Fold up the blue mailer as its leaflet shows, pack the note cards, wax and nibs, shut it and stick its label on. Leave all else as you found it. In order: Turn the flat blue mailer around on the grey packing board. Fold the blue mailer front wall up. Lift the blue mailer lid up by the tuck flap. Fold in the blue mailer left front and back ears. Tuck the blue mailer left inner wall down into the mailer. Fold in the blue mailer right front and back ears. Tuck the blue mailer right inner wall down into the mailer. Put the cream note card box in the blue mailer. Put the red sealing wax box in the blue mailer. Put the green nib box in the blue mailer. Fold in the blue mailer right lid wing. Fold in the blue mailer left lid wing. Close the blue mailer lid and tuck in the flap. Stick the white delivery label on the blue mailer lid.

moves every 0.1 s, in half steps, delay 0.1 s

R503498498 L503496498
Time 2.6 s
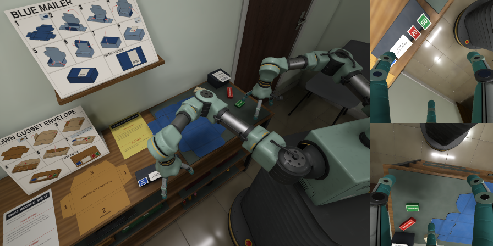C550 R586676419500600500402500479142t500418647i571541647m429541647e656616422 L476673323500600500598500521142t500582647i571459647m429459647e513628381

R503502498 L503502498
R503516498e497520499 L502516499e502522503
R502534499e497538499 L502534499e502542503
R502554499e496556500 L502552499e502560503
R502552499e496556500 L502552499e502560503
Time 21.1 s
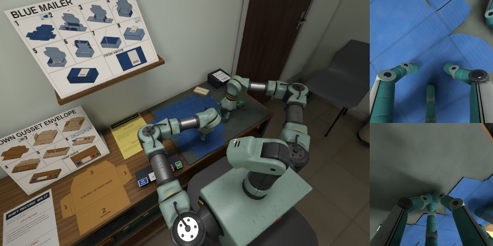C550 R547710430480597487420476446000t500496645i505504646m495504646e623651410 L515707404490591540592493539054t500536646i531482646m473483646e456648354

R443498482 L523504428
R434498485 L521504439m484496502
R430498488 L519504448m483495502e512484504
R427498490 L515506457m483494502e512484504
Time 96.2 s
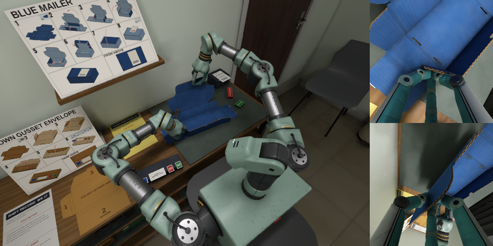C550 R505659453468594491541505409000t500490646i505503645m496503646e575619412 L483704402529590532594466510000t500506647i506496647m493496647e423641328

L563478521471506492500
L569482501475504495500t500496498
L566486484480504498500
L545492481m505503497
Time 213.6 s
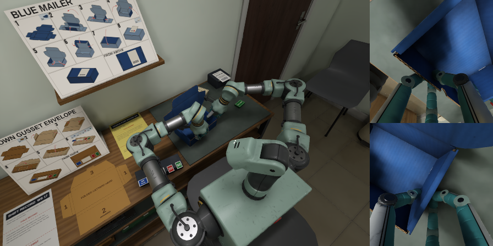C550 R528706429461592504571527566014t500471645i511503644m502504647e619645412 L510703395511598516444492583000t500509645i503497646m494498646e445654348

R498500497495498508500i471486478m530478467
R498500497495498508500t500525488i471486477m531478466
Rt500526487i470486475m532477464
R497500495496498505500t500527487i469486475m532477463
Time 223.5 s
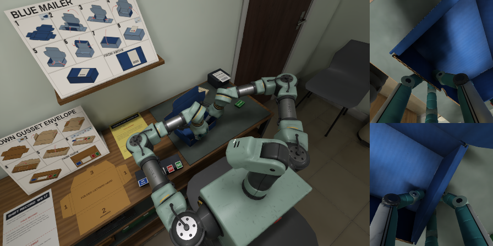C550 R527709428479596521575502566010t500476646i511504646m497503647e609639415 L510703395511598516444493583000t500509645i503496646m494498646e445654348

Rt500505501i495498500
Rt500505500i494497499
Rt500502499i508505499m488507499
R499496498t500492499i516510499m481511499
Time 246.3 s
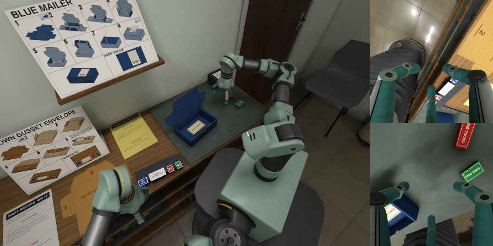C550 R548684453498600501591502458094t500445647i548528647m453528646e617640438 L447671294500600500400500502051t500534646i529483646m471483646e436635228

R573494629501466497500e499488498
R573496629501466497500
R563516614502470496500
R549556588503476498500
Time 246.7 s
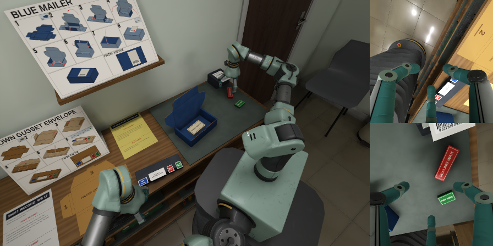C550 R561684476499600499597501477094t500445647i548528647m453528646e618639437 L447671294500600500400500502051t500534646i529483646m471483646e436635228

R529572553503484498500
R516552525
hold
hold
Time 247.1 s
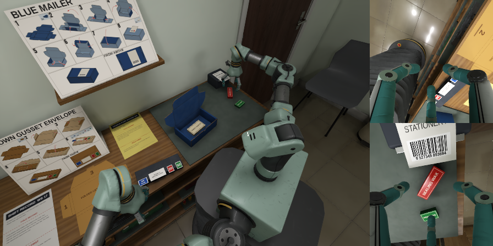C550 R568695489500600499599500488094t500445647i548528647m453528646e616641438 L447671294500600500400500502051t500534646i529483646m471483646e436635228

hold
R498496497500500500500
hold
hold
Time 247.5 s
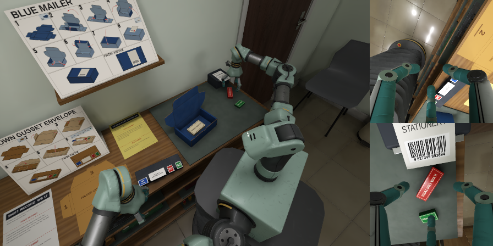C550 R568695489500600500599500488094t500445647i548528647m453528646e617642438 L447671294500600500400500502051t500534646i529483646m471483646e436635228

R501496497
hold
hold
R500494496
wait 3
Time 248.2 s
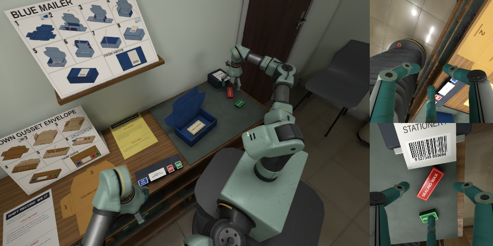C550 R568694489500600500599500488094t500445647i548528647m453528646e616641438 L447671294500600500400500502051t500534646i529483646m471483646e436635228

R501516497t500504500i497498500m504498500
R499536498t500512500i490494500m510494500
R500554500
R500556500t500502500i496498500m504497500
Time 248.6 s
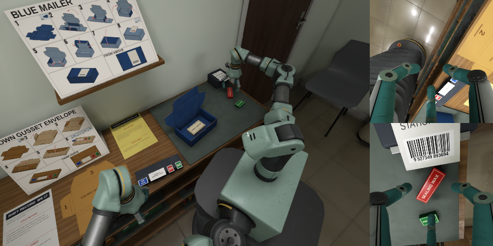C550 R568699489500600500599500488080t500452647i542524647m458524646e616642438 L447671294500600500400500502051t500534646i529483646m471483646e436635228

R502556499t500506499i490494499m510494499
R501552497t500502500i497498500m502499500
R501534497t500508499i491495499m508495499
R501514497t500499500i503501500m497502500
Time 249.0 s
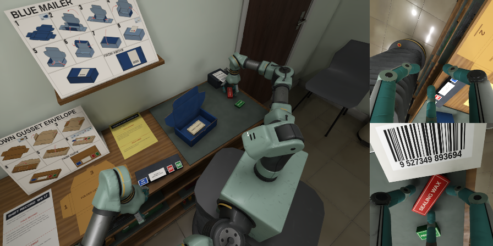C550 R568709489500600500599500488066t500458646i535520646m465520646e616645439 L447671294500600500400500502051t500534646i529483646m471483646e436635228

hold
hold
hold
Rt500504500i496498500m503498500
Rt500512500i490495500m510494500
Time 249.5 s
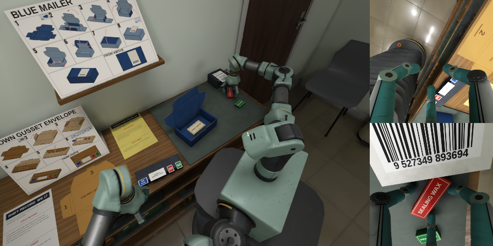C550 R568710489500600500599500488070t500457646i537521646m463522646e616646439 L447671294500600500400500502051t500534646i529483646m471483646e436635228

Ri490494500
Rt500512500i490494500m510494500
Rt500511500i490494500m510494500
Rt500501500i499500500m504497500
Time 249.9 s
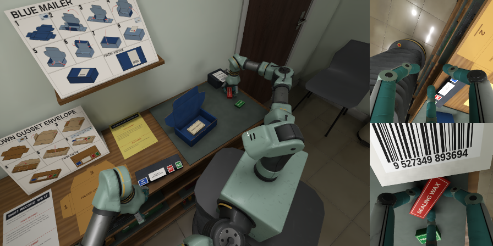C550 R568710489500600500599500488048t500468647i527516647m472516646e616646439 L447671294500600500400500502051t500534646i529483646m471483646e436635228

Rt500505498i495496498m504496498
Rt500510495i490492494m509492495
Rt500514494i486489493m512490493
Ri489490495m511491495
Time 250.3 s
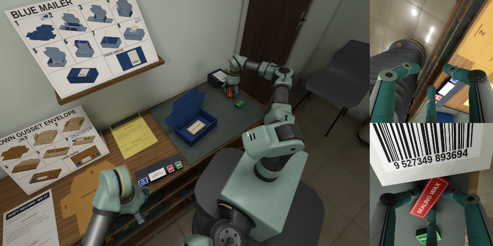C550 R568710489500600500599500488041t500469647i523515646m477515646e616646439 L447671294500600500400500502051t500534646i529483646m471483646e436635228

Rt500515495i489490495m511491495
hold
Rm508492496
hold
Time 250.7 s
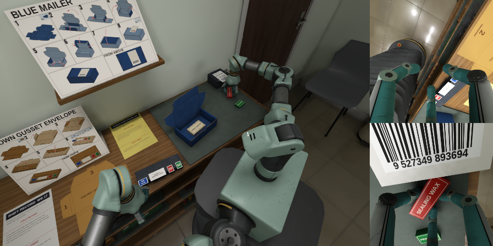C550 R568710489500600500599500488033t500470646i517514644m483514644e616646439 L447671294500600500400500502051t500534646i529483646m471483646e436635228

R500490496
R493452485500504500500
R484414468501508502500
R463410431501516502500
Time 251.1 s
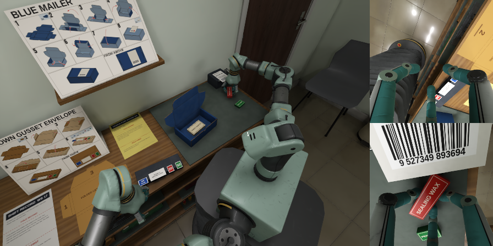C550 R567706488500600500599500487033t500470646i516514644m484514643e617646438 L447671294500600500400500502051t500534646i529483646m471483646e436635228

R447434399501524502500
R433462377501530502500
R430470372501532502500
R429474370502532503500
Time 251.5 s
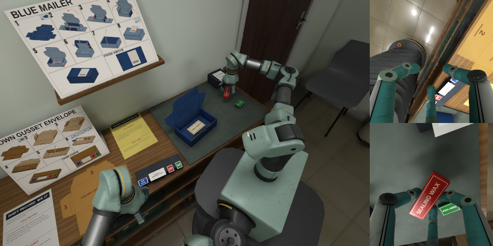C550 R558695471499600501596501473033t500470646i516514644m484514643e620644437 L447671294500600500400500502051t500534646i529483646m471483646e436635228

R429474370502532503500e475480509
R429474370500532504500e461474513
R430474372499532503500e447470517
R428474373499532503500e435470520
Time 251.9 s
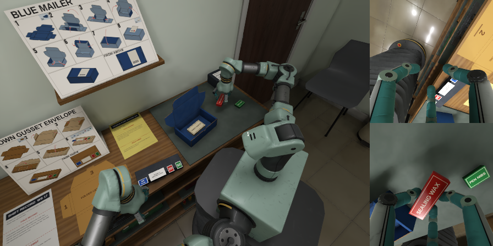C550 R545691449498600503589504455033t500470646i516514644m484514643e617641438 L447671294500600500400500502051t500534646i529483646m471483646e436635228

R426476374499532503500e421466522
R414476384499530506500e400462521
R401478397499526506500
R386482411499524503500
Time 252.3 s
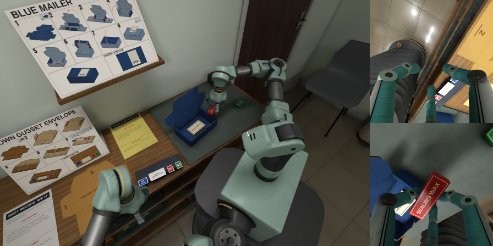C550 R531687428496600504579506439033t500470646i516514644m484514643e604636441 L447671294500600500400500502051t500534646i529483646m471483646e436635228

R378488421499520503500
R386508433499518503500
R402524444499514503500
R441526464499510503500
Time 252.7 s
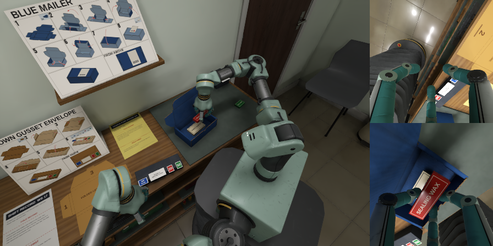C550 R511687414496600505571506430033t500470646i516514644m484514643e579630443 L447671294500600500400500502051t500534646i529483646m471483646e436635228

R473514484
R498502497
hold
hold
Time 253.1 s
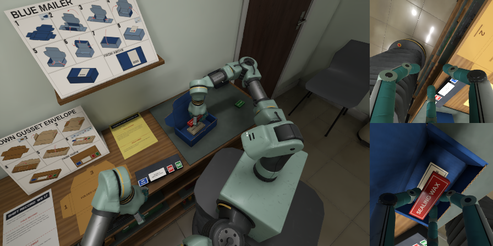C550 R505690411495600505569507428033t500470646i516514644m484514643e569632442 L447671294500600500400500502051t500534646i529483646m471483646e436635228

hold
hold
R502498503
hold
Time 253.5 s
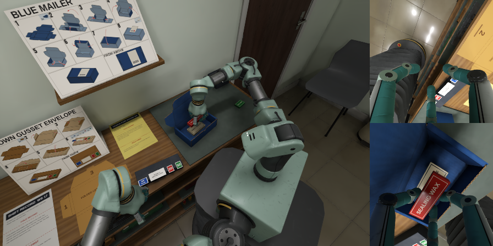C550 R505690411495600505569507428033t500470646i516514644m484514643e569632443 L447671294500600500400500502051t500534646i529483646m471483646e436635228

R502500503
hold
hold
hold
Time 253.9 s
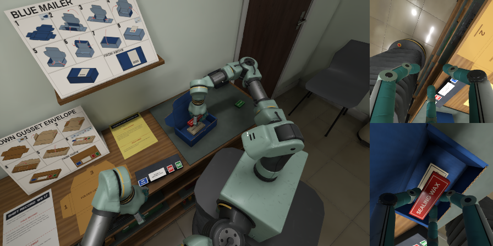C550 R505690411495600505569507428033t500470646i516514644m484514643e569632443 L447671294500600500400500502051t500534646i529483646m471483646e436635228

R501518502
R499540503
R499560503
R501560502
R503546501
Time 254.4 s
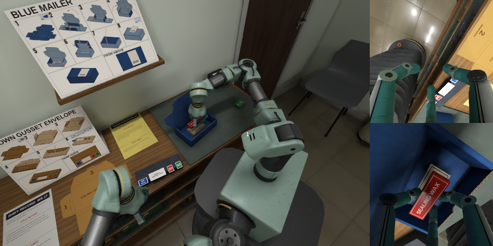C550 R505696412495600505569507428033t500470646i516514644m484514643e569636443 L447671294500600500400500502051t500534646i529483646m471483646e436635228

R503530498
R502520499
R503516498
R502510499
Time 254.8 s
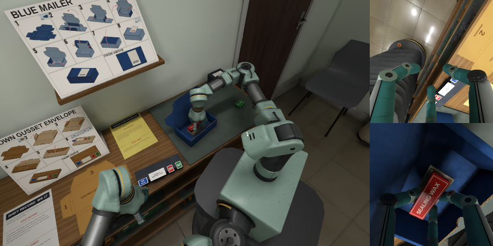C550 R505703412495600505569507428033t500470646i516514644m484514643e569640444 L447671294500600500400500502051t500534646i529483646m471483646e436635228

hold
hold
hold
Rt500511497i494493497m505494498
Rt500504499i498498499m502498499
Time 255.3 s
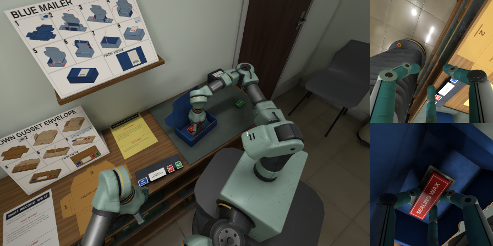C550 R505705412495600505569507428033t500470646i516514644m484514643e568641444 L447671294500600500400500502051t500534646i529483646m471483646e436635228

Rt500499500i501500500m499500500
Rt500498500i502501500m498501500
Rt500497499i504501500m497501500
Rt500497499i504502500m496502500
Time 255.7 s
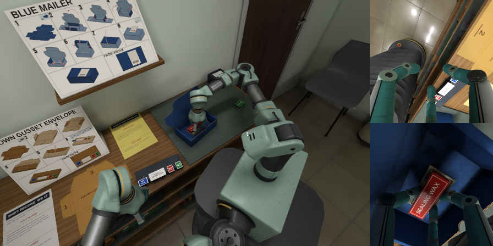C550 R505705412495600505569507428037t500466647i517515644m483515644e568641444 L447671294500600500400500502051t500534646i529483646m471483646e436635228

Rt500489500i516506502m485506502
Rt500487500i519508502m481508502
Rt500491500i516506502m483506502
Ri510503501
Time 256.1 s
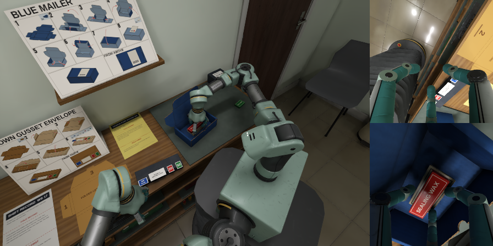C550 R505705412495600505569507428066t500455646i533521646m467521646e568641444 L447671294500600500400500502051t500534646i529483646m471483646e436635228

hold
Rm498501500
R503490501
R503450501
R507406503500504500500t500499501
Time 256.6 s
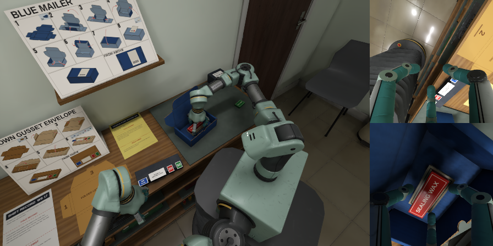C550 R505704412495600505569507428076t500454646i540523647m461523646e569641444 L447671294500600500400500502051t500534646i529483646m471483646e436635228

R531388518498518501500
R560404538497538499500e573454499
R593442560496558500500t500501500e610482501
R610472572496570500500
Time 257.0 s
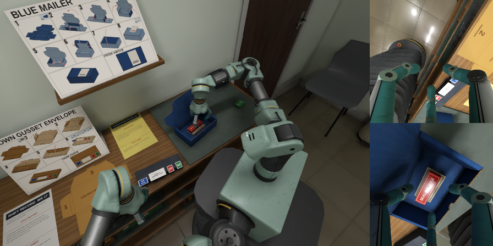C550 R509688415495600505562507422077t500453647i540523647m460523646e575633443 L447671293500600500400500502051t500534646i529483646m471483646e436635228

R620492580496574500500
R621496582496576500500
R620496580494576499500
R619496578494578499500
